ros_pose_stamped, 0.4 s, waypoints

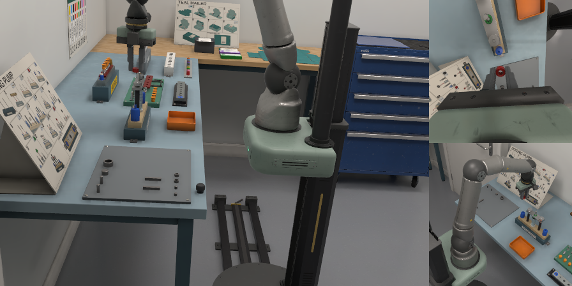R 504 10 231, 0 1 -100, -99 17 0, 21. Base. Camera 348 1527 598, -7 -93 -37, -100 4 7
pose: {position: {x: 0.5037, y: 0.0103, z: 0.2314}, orientation: {x: -0.644, y: 0.765, z: 0.002, w: 0.001}}
gripper: {position: 0.0205}
base: {forward: 0.0000, left: 0.0000, turn_left: 0.000}

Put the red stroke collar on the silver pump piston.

pose: {position: {x: 0.5052, y: -0.0806, z: 0.2479}, orientation: {x: -0.644, y: 0.765, z: 0.002, w: 0.000}}
gripper: {position: 0.0000}
base: {forward: 0.0000, left: 0.0001, turn_left: 0.000}
